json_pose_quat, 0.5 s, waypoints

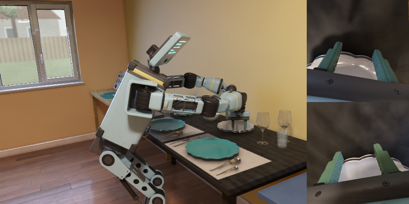R 636 -15 47, 2 7 -100, -99 16 -1, 58. L 680 252 48, -1 -6 -100, 99 -15 0, 58. Base. Camera 113 -1471 566, 0 98 -21, 100 -1 -7
{"right": {"position": [0.636, -0.015, 0.047], "rotation": [0.028, -0.648, 0.761, 0.019], "gripper": 0.058}, "left": {"position": [0.680, 0.252, 0.048], "rotation": [0.020, 0.757, 0.652, -0.023], "gripper": 0.058}, "base": [0.000, 0.000, 0.000]}

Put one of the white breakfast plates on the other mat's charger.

{"right": {"position": [0.639, 0.003, 0.040], "rotation": [0.039, -0.655, 0.754, 0.026]}, "left": {"position": [0.678, 0.234, 0.040], "rotation": [0.026, 0.766, 0.642, -0.031]}}
